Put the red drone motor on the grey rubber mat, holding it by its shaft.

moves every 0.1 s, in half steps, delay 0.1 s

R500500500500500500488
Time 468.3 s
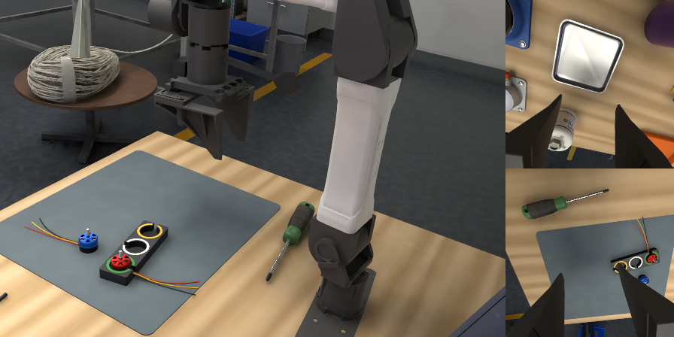C529 R501592426500600499459499409075 L407602289501600501460501408075

R491508493
R476518481500500498475
R452528463
R426538440500502498488
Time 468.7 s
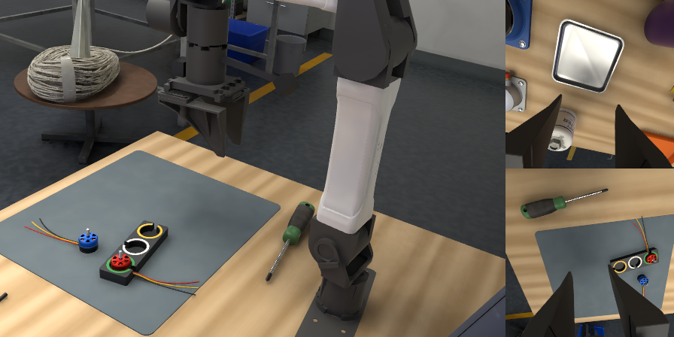C529 R499592424500600499460499408050 L407602289501600501460501408075

R403546425500504500500
R386546418502508502488
R380550415504510504500
R376556417
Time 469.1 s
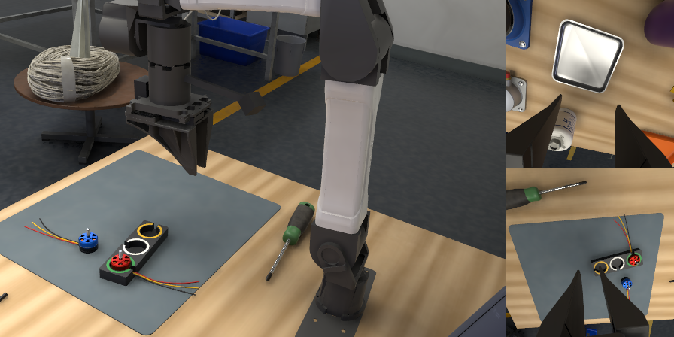C529 R485599412502600498463499407026 L407602289501600501460501408075

R384568421505512507500
R399588427506512503500
R424594442
R444588462
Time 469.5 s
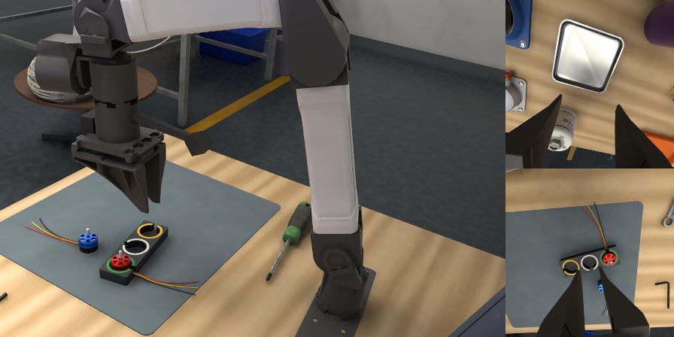C529 R471609400502600499462500407026 L407602289501600501460501408075

R464570480
hold
hold
R492516501502504500500
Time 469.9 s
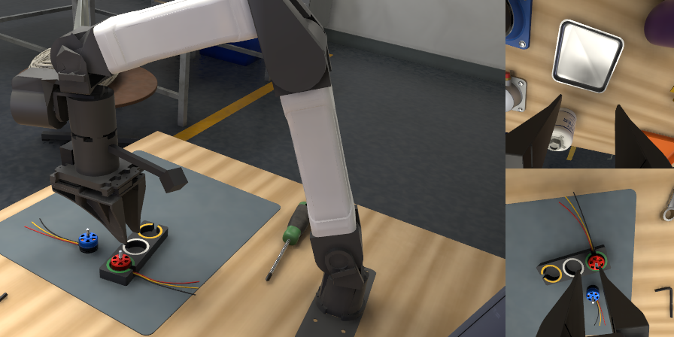C529 R467616397500600499459500409026 L407602289501600501460501408075

hold
R500514500
R500518498
R497526494
R495538489500502500500
R494554485
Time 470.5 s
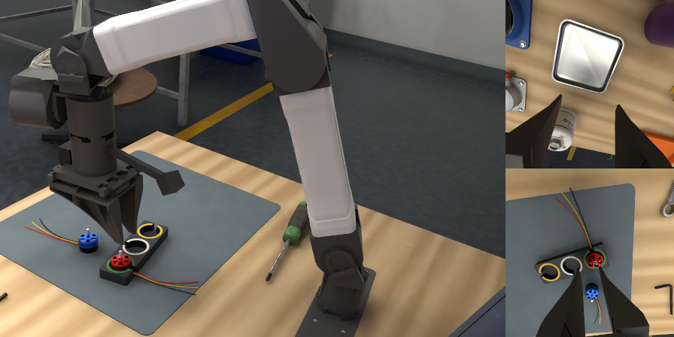C529 R466617397499600500459499409026 L407602289501600501460501408075

R496560485498502502500
R493556489
R491544493
R490530495
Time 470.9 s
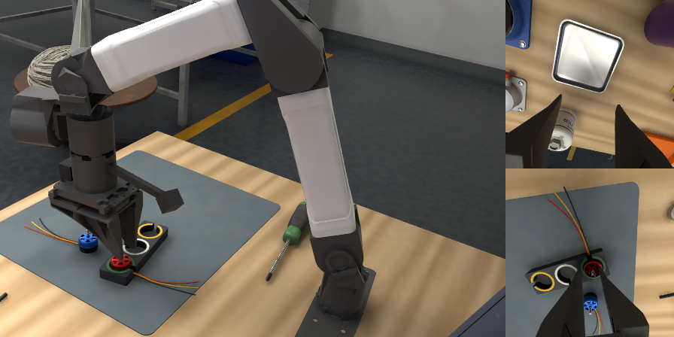C529 R466623396499600499458499409026 L407602289501600501460501408075

hold
hold
R501514494498500498474
R502510496
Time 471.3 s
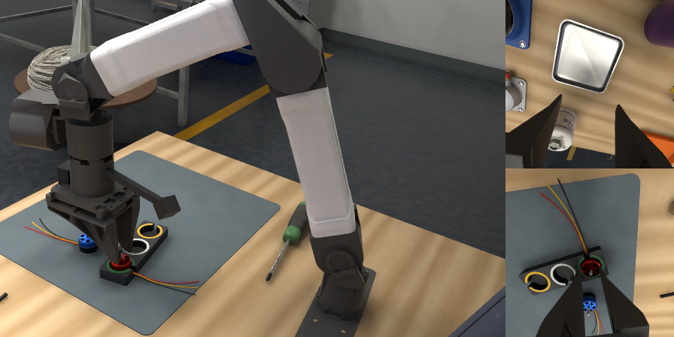C529 R465624396496600500458498409015 L407602289501600501460501408075

R502506498
R504506498500500498500
hold
R502506498
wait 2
R500476498500500500500
R500450500500500504500
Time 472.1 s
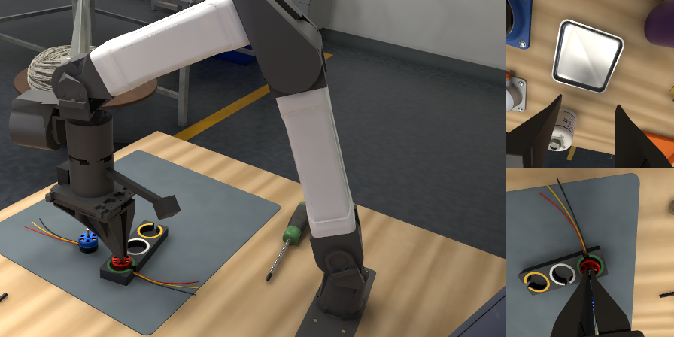C529 R465624396496600500458498409004 L407602289501600501460501408075

R511444509500500502500
R524448521500500502500
R540462540500498504500
R552476560501498506500
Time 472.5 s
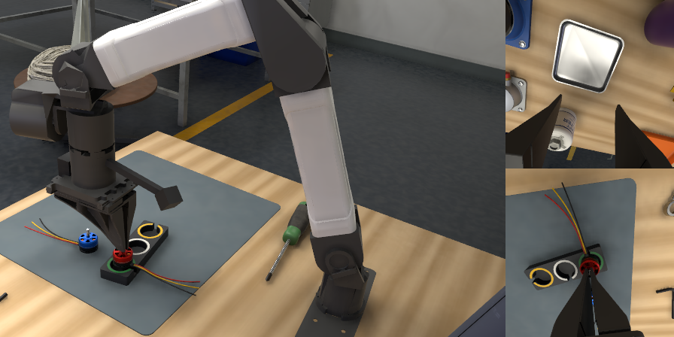C529 R466618398496600500458498409004 L407602289501600501460501408075

R569490574
R578496577
R576498576
R576500576
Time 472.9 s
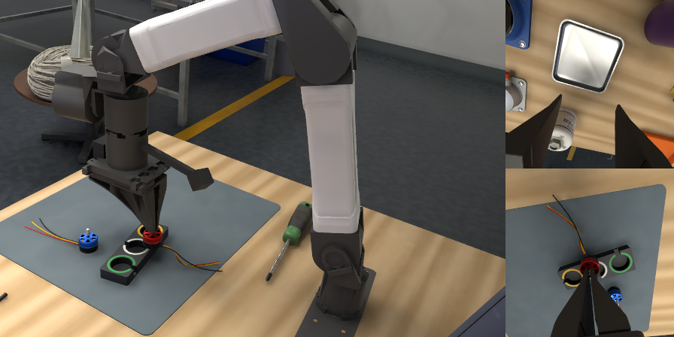C529 R478618409497600500455499410004 L407602289501600501460501408075

R574510576
R571524574
R554540556498490502500
R534548536496490500500
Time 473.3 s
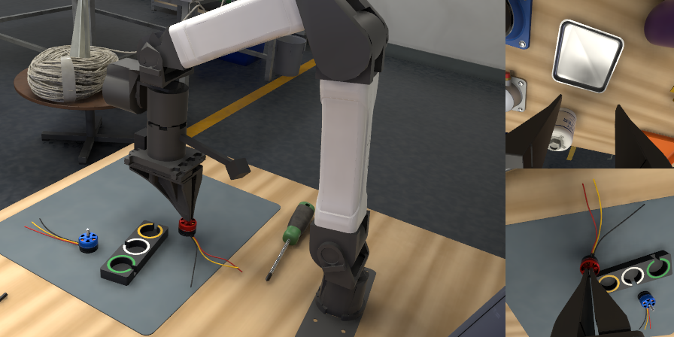C529 R489621420497600500455499411004 L407602289501600501460501408075

R514544516
R501538506
R498532502
R498524500498496500500
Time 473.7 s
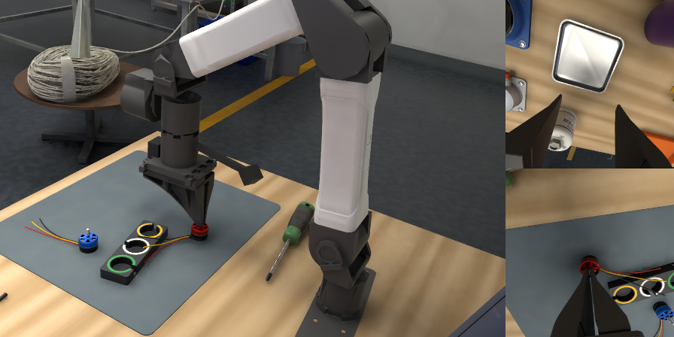C529 R491625422497600500457498410004 L407602289501600501460501408075

R498518500
hold
hold
hold
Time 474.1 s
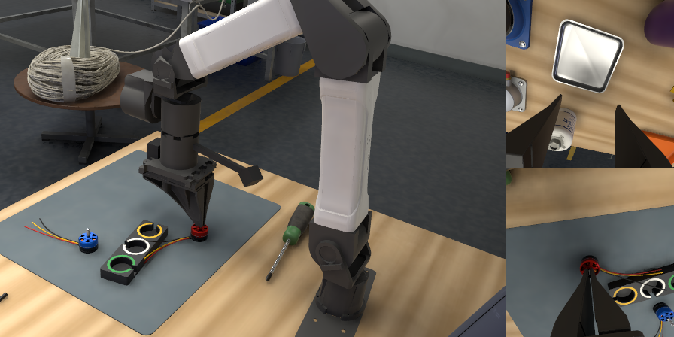C529 R491625422497600500458498409004 L407602289501600501460501408075

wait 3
R498508500
R500500502500500500530
hold
hold
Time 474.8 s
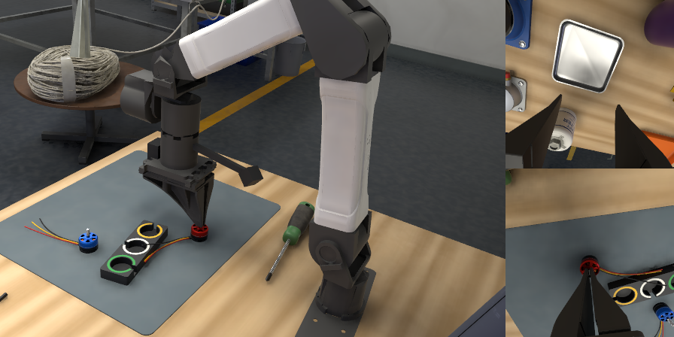C529 R491625422497600500458498409014 L407602289501600501460501408075

R498500502
R498496502
R498482502
R500464502502498502500
R502438500
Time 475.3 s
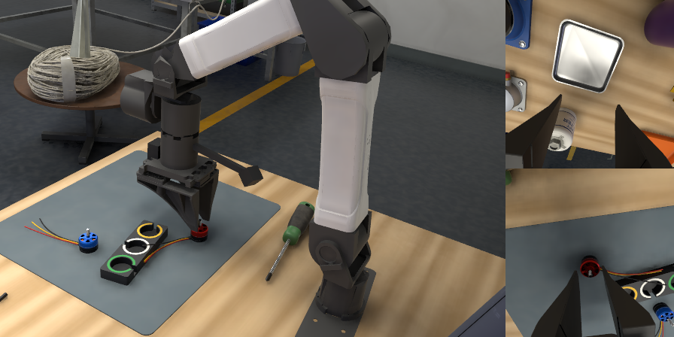C529 R492624422498600499458498409034 L407602289501600501460501408075

R506412499502496504500
R515392494501496506500
R528388485
R537404478
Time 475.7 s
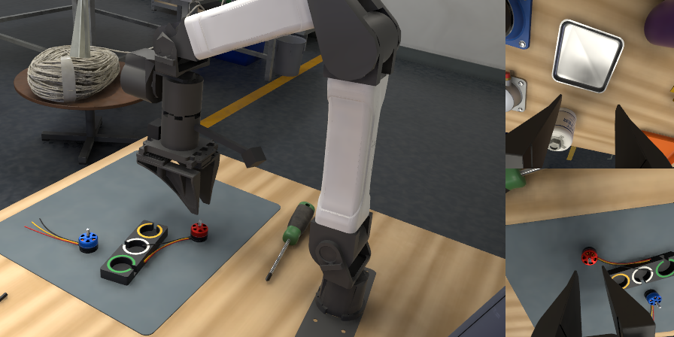C529 R491613423494600501458499409034 L407602289501600501460501408075

R541428476
R534454479
hold
hold
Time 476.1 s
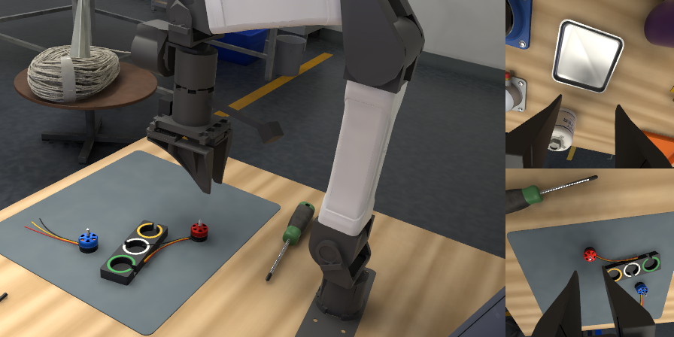C529 R496605420496600500459499409034 L407602289501600501460501408075

hold
hold
hold
hold
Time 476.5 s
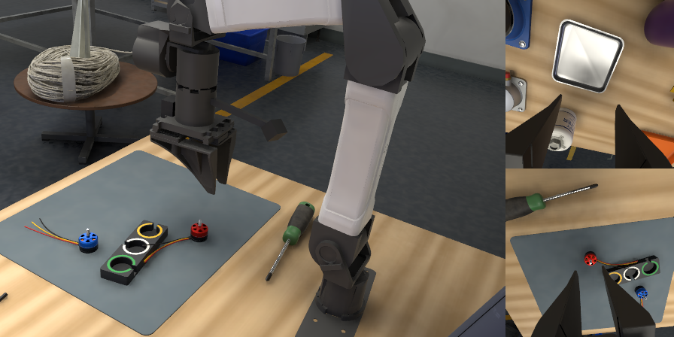C529 R497605419498600499459498409034 L407602289501600501460501408075

hold
hold
hold
hold
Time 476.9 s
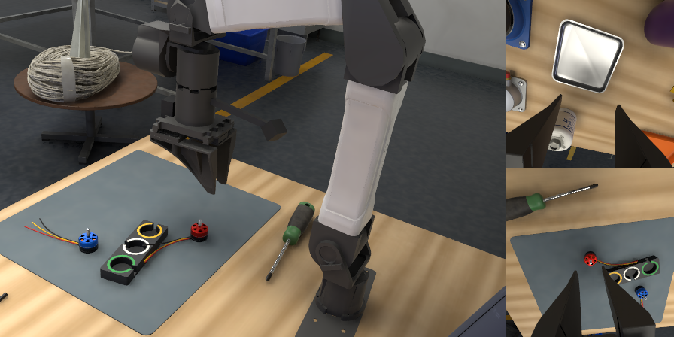C529 R497605419498600499459498409034 L407602289501600501460501408075

hold
hold
hold
hold
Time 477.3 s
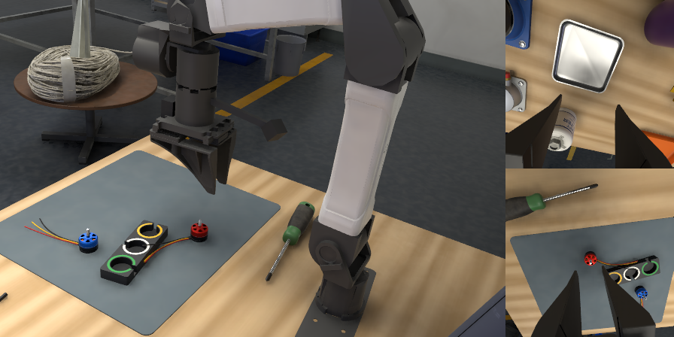C529 R497605419498600499459498409034 L407602289501600501460501408075

done
